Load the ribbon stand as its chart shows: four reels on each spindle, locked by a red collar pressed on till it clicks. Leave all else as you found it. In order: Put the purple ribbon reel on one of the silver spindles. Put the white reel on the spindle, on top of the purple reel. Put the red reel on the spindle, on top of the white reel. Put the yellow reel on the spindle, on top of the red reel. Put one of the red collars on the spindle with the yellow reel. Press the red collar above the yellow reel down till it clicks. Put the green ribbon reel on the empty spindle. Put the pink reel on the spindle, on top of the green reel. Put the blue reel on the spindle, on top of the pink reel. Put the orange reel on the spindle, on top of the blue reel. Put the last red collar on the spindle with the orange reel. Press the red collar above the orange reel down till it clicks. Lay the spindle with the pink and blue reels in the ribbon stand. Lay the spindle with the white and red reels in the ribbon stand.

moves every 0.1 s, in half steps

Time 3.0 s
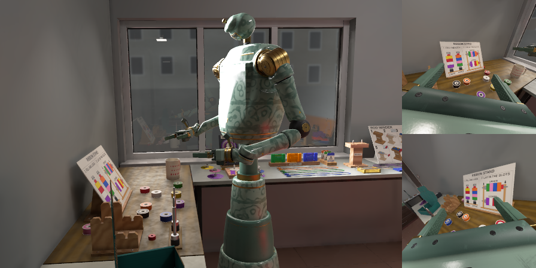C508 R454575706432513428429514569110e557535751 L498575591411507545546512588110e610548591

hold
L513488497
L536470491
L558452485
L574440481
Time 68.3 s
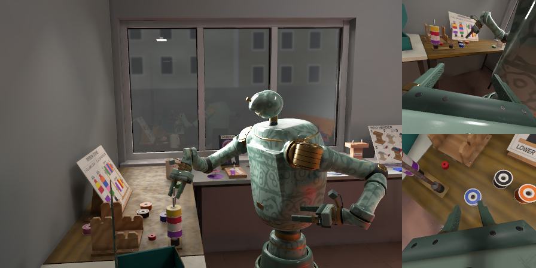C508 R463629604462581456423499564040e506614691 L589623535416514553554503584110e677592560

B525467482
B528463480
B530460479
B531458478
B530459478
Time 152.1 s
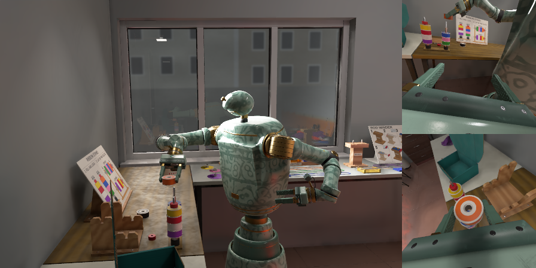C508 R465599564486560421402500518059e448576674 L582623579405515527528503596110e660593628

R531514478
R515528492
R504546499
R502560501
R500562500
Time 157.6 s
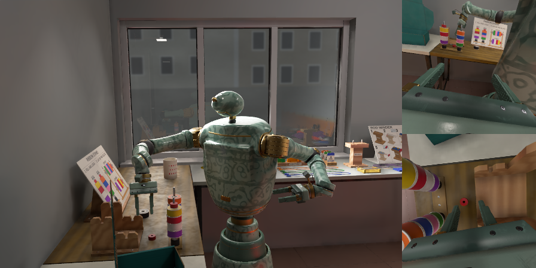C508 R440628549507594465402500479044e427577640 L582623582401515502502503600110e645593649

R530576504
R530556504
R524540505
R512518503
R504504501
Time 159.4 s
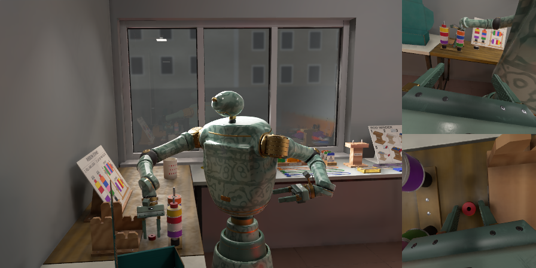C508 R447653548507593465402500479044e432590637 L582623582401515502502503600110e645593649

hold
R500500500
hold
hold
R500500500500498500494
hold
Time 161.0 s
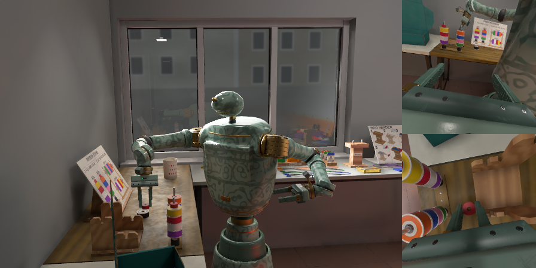C508 R440623555505593464401500486028e424571646 L582623582401515502502503600110e645593649

R536416533502506501500
R543424531502506501500
R542432528502506501500
R533448522
R523462515500502500500
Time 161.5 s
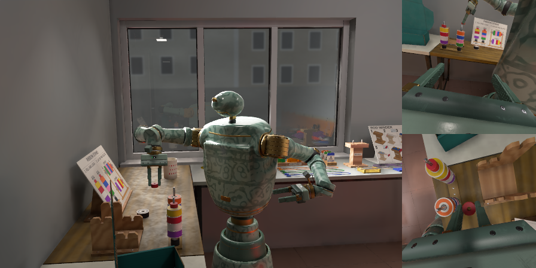C508 R450601564502593465400499491028e423559650 L582623582401515502502503600110e645593649

R512480508
hold
R502500501
hold
hold
R513500497500500500490
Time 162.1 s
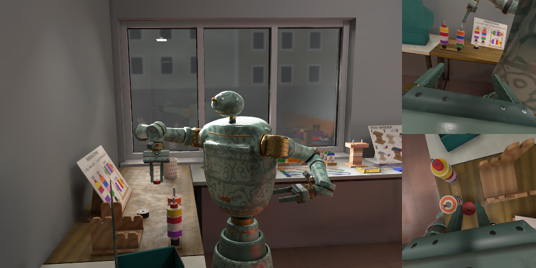C508 R452599565502593464400499492028e423557650 L582623582401515502502503600110e645593649

R528502495
R547504495e512486479
R558506493
R555504495
R547504495
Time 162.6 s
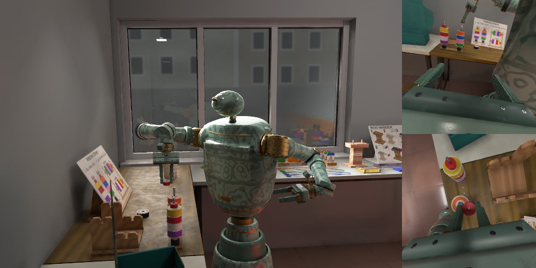C508 R463600563502593465400499492028e426555645 L582623582401515502502503600110e645593649

R537504496
R528502497
R519502499
R511504499
R504506499
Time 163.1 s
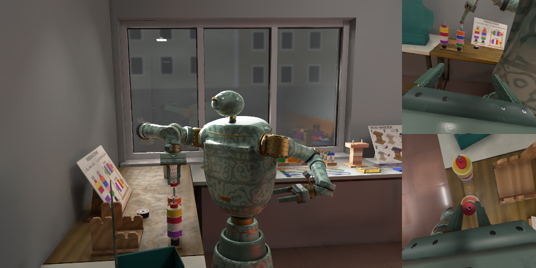C508 R470601562502593465400499492028e428554641 L582623582401515502502503600110e645593649

R500508500
R499510502
R499512502
R500512500
R500510500
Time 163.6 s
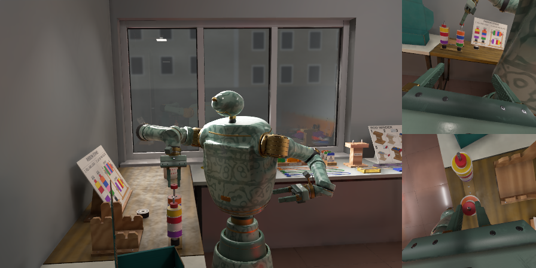C508 R470604562502593465400500492028e428556641 L582623582401515502502503600110e645593649

hold
hold
hold
R500514500
R500528500
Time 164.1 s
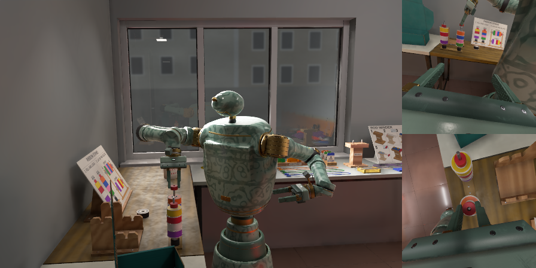C508 R470605562502593464400499492028e428557641 L582623582401515502502503600110e645593649

R502534501
R501530502
R499526502
R500522500
R500516500
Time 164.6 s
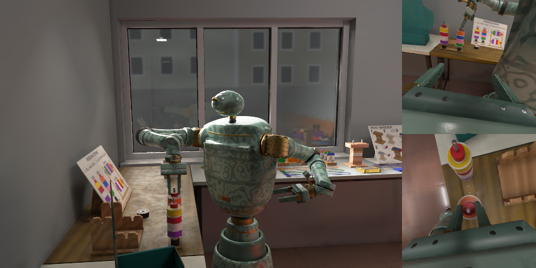C508 R470612562502593464400499492028e427561641 L582623582401515502502503600110e645592649

hold
hold
R500524500
R500530500
R500538500
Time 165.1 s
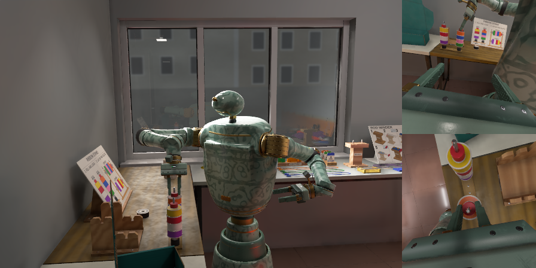C508 R470613562502593463400499492029e427562641 L582623582401515502502503600110e645593649

R500542500
R500540500504500499500
R500540500
hold
R500538500
R500528500
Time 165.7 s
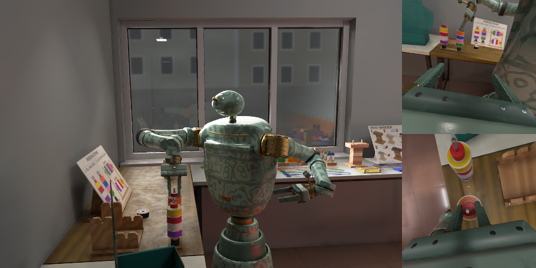C508 R470614562502593462400499492028e427563641 L582623582401515502502503600110e645593649

R500516500
R500502500
R500492500
R500484500
R501482502
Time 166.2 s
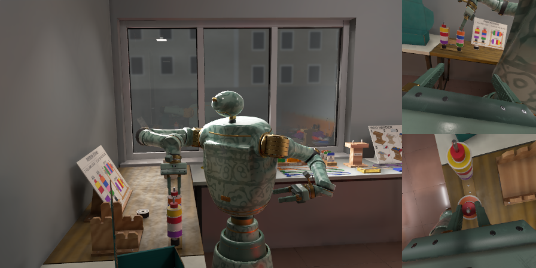C508 R470612562503594465400500492028e427561640 L582623582401515502502503600110e645592649

R500488500
hold
hold
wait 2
R500506500
R500510500
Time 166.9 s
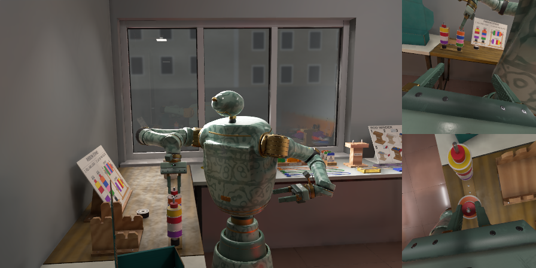C508 R470612562503593465400500492028e427561640 L582623582401515502502503600110e645592649

R500510500
R500506500
R499504502
R501502502500500500514
hold
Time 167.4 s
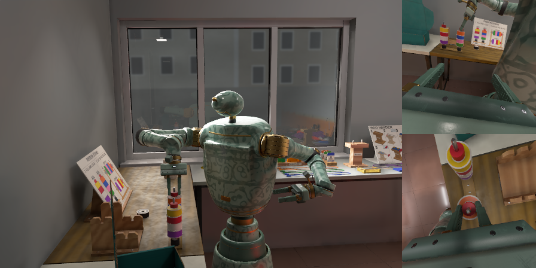C508 R470613562502593465400500492030e427562641 L582623582401515502502503600110e645592649

R500500500
hold
R500498500
R500492500
R501486498
R502480494
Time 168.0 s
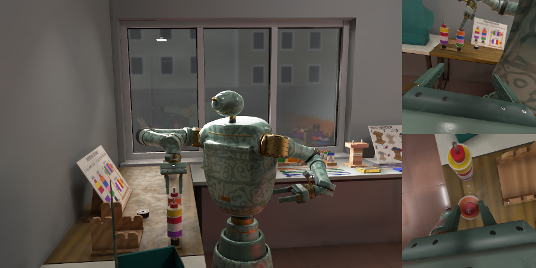C508 R470611562503593465400500492042e427561640 L582623582401515502502503600110e645592649

R503476490
R502482492
hold
hold
R499500502500500500471
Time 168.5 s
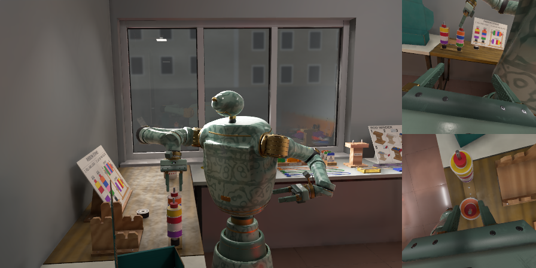C508 R470608561503593465400500492042e428559639 L582623582401515502502503600110e645593649

hold
hold
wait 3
R500506500
R500512500
R500516500
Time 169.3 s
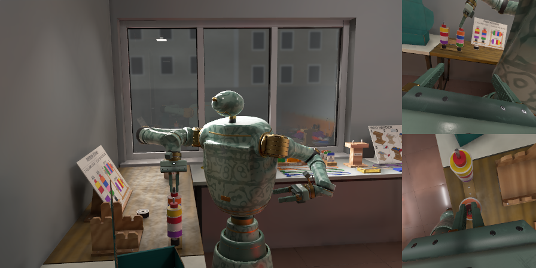C508 R470609561503593465400500492013e428559639 L582623582401515502502503600110e645592649

R499516502
R500518500
hold
hold
hold
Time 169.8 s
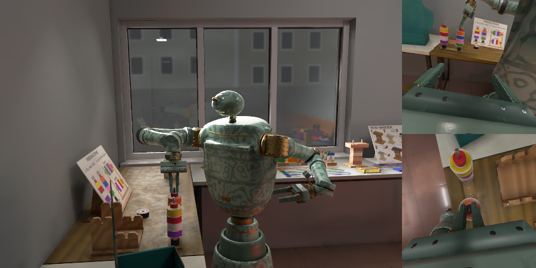C508 R470609561502593464400500492013e428560640 L582623582401515502502503600110e645593649

R500524500
R499534502
R499544502
R500552500e499520496
hold
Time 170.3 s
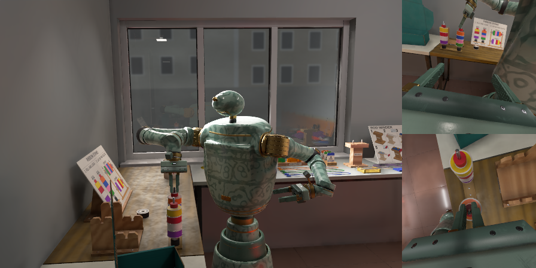C508 R470609561502592462400499492013e427560640 L582623582401515502502503600110e645593649

hold
hold
hold
R500540500
R500528500
R498514499
